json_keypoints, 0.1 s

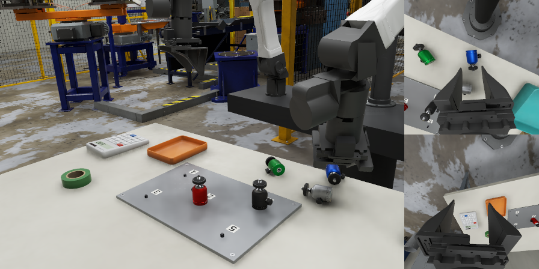R 358 -351 180, 7 -1 -100, 19 98 1, 75. L 383 128 52, -20 -16 -97, -61 79 -1, 44. Camera 973 473 354, -57 -75 -34, -78 62 -5
{"right": {"points": [349.2, -349.6, 300.2, 348.6, -397.2, 180.2, 366.4, -303.9, 180.8]}, "left": {"points": [407.4, 147.1, 168.2, 363.8, 152.9, 52.1, 402.6, 102.3, 52.5]}}

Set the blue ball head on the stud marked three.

{"right": {"points": [349.2, -349.7, 300.2, 348.5, -397.4, 180.3, 366.3, -304.1, 180.7]}, "left": {"points": [407.9, 147.5, 153.6, 363.9, 153.4, 37.6, 402.7, 102.8, 37.8]}}
